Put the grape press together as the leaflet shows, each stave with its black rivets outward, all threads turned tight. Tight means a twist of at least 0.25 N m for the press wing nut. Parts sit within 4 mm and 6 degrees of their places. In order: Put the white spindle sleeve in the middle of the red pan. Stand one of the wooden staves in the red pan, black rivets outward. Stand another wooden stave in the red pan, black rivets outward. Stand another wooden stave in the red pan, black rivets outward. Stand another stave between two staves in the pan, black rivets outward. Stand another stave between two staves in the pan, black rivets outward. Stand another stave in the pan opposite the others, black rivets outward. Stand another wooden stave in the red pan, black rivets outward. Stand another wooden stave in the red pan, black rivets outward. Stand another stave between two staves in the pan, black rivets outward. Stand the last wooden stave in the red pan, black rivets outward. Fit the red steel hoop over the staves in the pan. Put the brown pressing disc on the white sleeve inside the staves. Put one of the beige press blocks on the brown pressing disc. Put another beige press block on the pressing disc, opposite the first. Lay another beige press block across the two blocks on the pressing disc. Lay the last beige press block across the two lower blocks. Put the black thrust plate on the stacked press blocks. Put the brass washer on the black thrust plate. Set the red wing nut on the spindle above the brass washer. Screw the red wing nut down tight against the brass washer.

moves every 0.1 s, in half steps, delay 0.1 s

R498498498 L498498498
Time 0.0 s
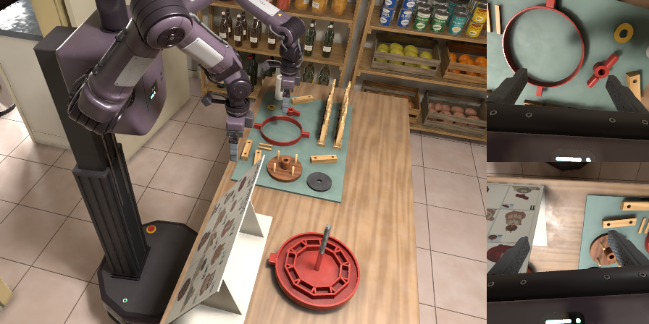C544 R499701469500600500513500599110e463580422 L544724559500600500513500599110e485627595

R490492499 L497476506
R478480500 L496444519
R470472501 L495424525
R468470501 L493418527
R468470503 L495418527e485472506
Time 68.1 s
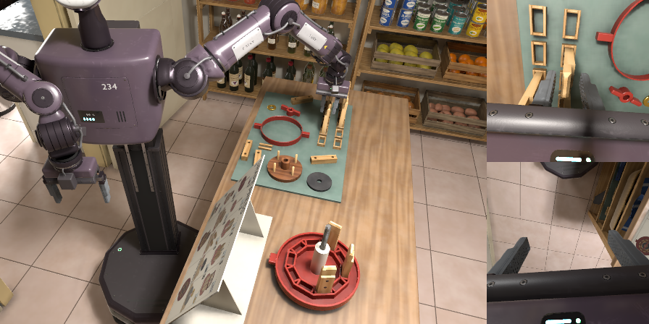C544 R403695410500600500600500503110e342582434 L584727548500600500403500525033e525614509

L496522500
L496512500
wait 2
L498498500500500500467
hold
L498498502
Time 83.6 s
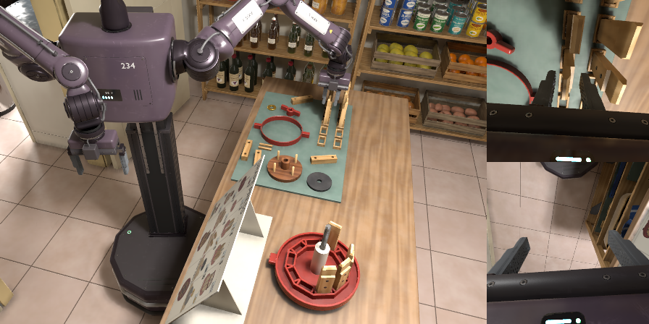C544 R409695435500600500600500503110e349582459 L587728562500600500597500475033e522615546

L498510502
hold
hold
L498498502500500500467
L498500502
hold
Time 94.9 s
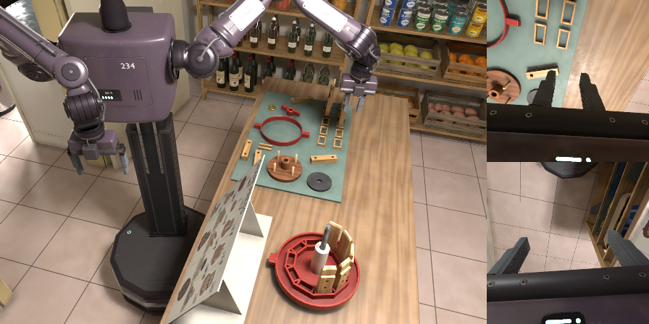C544 R409695435500600500600500503110e349582459 L597707527500600500599500485033e526603530

L517514603500512498500
L517516599500512500500
L515520583502510500500
L510526559502508498500
L504522534
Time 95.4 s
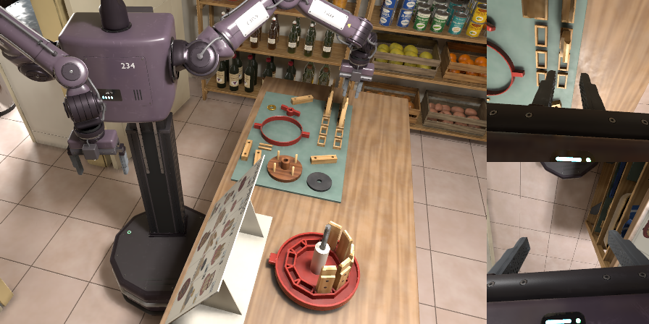C544 R409695435500600500600500503110e349582459 L602711554499600500597501475033e530611533

L500510514
L496500504500500500500
hold
L498498500
L496508500
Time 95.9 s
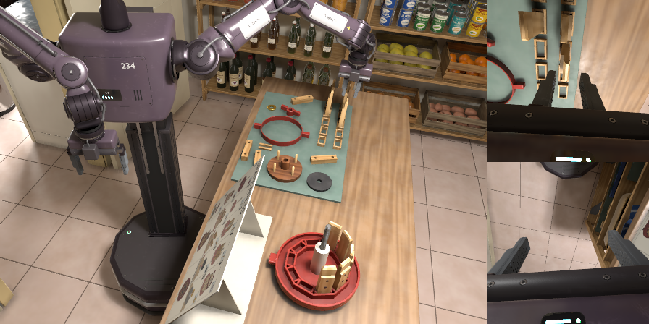C544 R409695435500600500600500503110e349582459 L603714558500600500596500473033e531614534

L490524503
L488536505500498500500
L492542505
L496542502
L496542502
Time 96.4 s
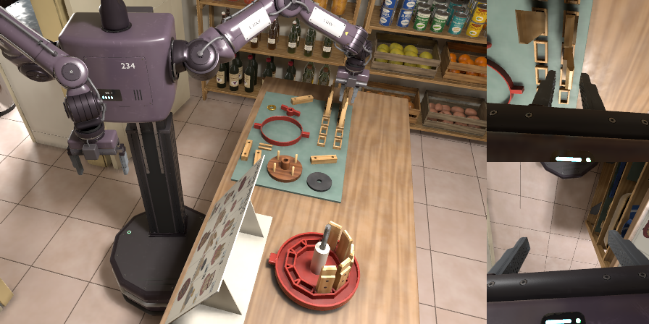C544 R409695435500600500600500503110e349582459 L602722558500600500596500474033e531617536

L496538500
L498528500
L498516500
hold
hold
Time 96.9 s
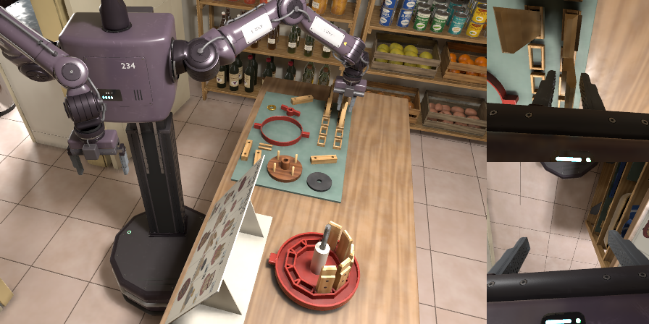C544 R409695435500600500600500503110e349582459 L602731558500600500596500474033e533623537

L498498502500500500467
hold
L496500502
hold
hold
hold
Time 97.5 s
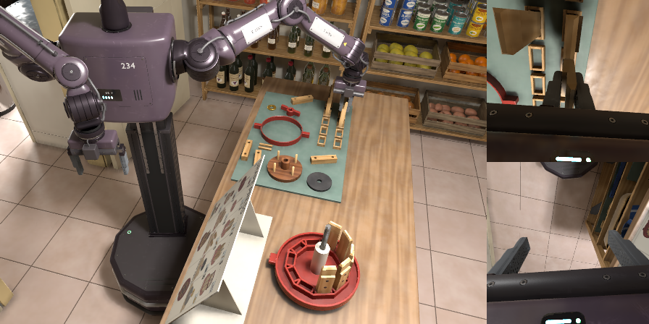C544 R409695435500600500600500503110e349582459 L602732558500600500596500474015e534623537

hold
hold
L498476502
L498454498
L492446481
L485448457
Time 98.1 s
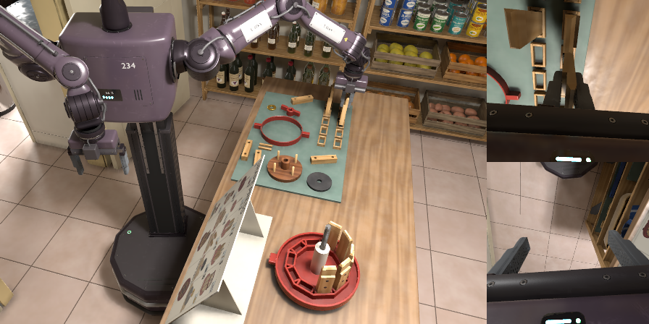C544 R410695435500600500600500503110e349582459 L602725558500600500596500474015e532620536

L481452434
L477460414
L474466404
L471468402e482460480
L469468403
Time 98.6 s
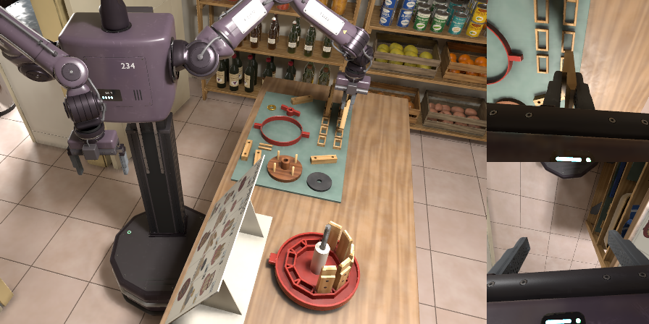C544 R409695435500600500600500503110e349582459 L596714536500600501596500474015e527607533

L467470403
L465472403
L465474403
L465474403
L464474405
